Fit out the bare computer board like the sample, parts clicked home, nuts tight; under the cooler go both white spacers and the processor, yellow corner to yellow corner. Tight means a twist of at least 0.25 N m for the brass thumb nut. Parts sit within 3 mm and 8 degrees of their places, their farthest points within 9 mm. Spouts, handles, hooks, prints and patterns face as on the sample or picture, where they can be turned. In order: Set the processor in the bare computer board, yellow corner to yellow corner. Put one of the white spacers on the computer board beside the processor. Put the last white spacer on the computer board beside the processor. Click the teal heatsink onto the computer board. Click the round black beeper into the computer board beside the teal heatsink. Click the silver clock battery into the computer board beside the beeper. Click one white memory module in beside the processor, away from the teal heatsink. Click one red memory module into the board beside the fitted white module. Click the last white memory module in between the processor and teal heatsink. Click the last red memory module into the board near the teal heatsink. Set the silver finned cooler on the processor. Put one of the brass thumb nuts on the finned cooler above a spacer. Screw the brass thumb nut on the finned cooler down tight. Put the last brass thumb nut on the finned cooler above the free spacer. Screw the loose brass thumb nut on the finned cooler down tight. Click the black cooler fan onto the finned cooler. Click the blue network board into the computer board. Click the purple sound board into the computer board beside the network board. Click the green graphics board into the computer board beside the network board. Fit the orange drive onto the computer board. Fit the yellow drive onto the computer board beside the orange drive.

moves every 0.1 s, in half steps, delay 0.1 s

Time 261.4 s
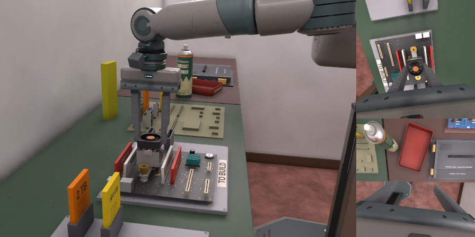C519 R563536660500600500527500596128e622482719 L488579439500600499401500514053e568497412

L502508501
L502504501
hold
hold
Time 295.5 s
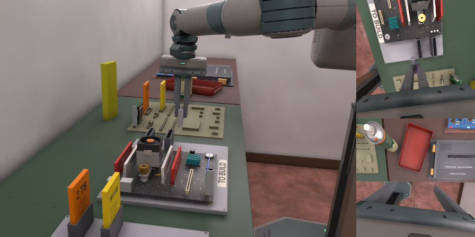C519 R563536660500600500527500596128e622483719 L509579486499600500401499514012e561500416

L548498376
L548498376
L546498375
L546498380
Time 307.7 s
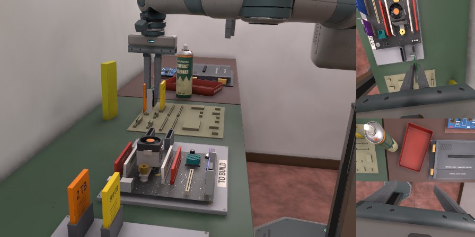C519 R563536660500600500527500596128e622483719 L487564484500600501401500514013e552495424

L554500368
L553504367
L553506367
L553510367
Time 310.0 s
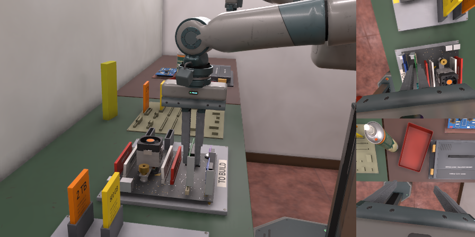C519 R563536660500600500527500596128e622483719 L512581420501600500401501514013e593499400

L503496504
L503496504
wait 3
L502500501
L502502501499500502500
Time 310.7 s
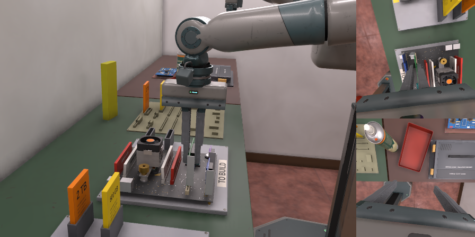C519 R563536660500600500527500596128e622483719 L512581421501600500401500514013e593499401

L502506501
L504508502
L504510502
L504510502
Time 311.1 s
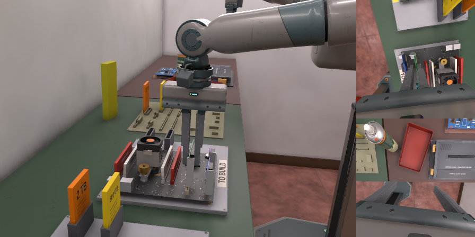C519 R563536660500600500527500596128e622483719 L512583421500600500401500514013e593499400

L502514501
L502520501
L504522502
L504524502
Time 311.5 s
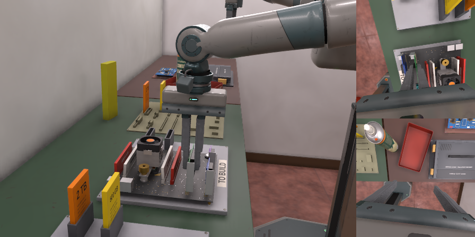C519 R563536660500600500527500596128e622483719 L512585421500600500401500514013e593499401

L504528502
L504534502
L504538502
L504540502
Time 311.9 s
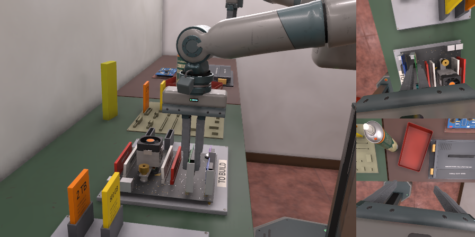C519 R564536660500600500527500596128e622483719 L512585421499600500401499514013e592499401

L504540502
L504542502
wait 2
L504532502
L504520502
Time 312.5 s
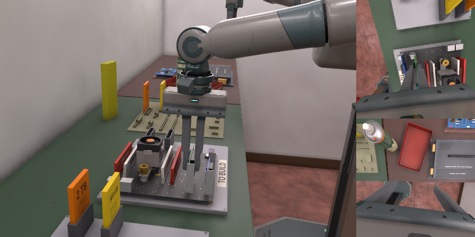C519 R564536660500600500527500596128e622483719 L512585421499600500401499514013e592499401

L504508502
L504498502
L504496502
hold
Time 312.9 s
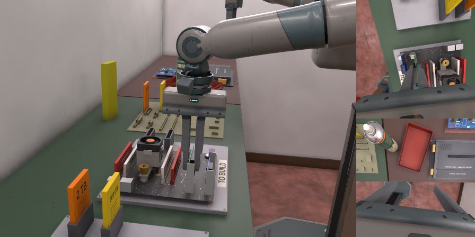C519 R563536660500600500527500596128e622483719 L512585420500600500401500514013e593499401

hold
hold
hold
L503496504500500500510
L503496504500500500507
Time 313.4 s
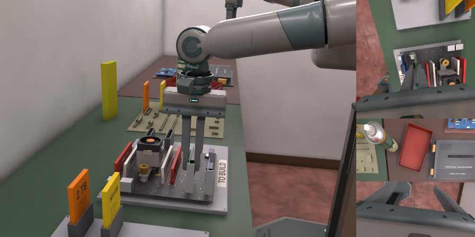C519 R563536660500600500527500596128e622483719 L512585420500600500401500514013e593499401

hold
hold
hold
L503498499
L503490499
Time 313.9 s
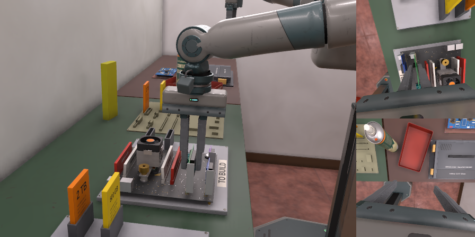C519 R563536660500600500527500596128e622483719 L512585421500600500401500514020e593499401

L502478501
L502458501
L502434501
L502422510
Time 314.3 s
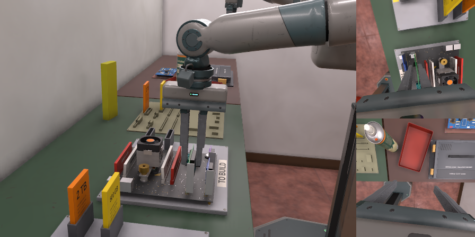C519 R563536660500600500527500596128e622483719 L512581421500600500401500514020e593498400

L496426525
L490444549
L483466577
L476482603
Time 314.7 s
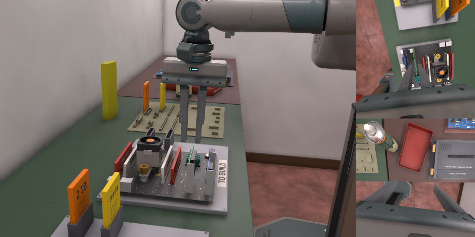C519 R563536660500600500527500596128e622483719 L510569427499600500401500514020e591498401

L472492620
L469496630
L470496633
L470496633
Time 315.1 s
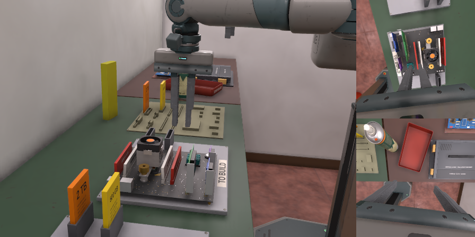C519 R563536660500600500527500596128e622483719 L505568449500600500401500514020e579499406

L469496635e407502549
L467496634e404496556
L467496634
L470496633
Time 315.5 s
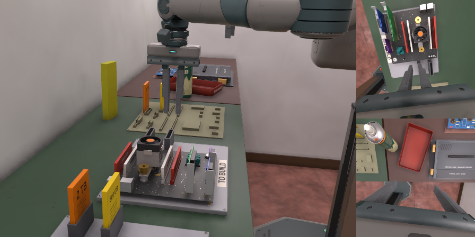C519 R563536660500600500527500596128e622483719 L499568471500600500401500514020e563499415

L470496633
L470494633
L468496632
L468496632
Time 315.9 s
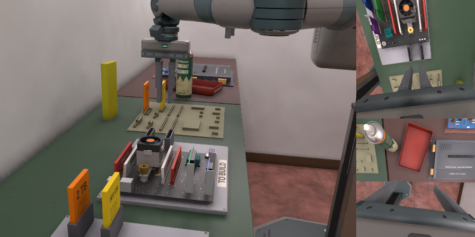C519 R563536660500600500527500596128e622483719 L494568491500600500401500514020e551499425

L468496632502498501500
L469496635501498503503e422498604
L469496635e425494610
L470496633
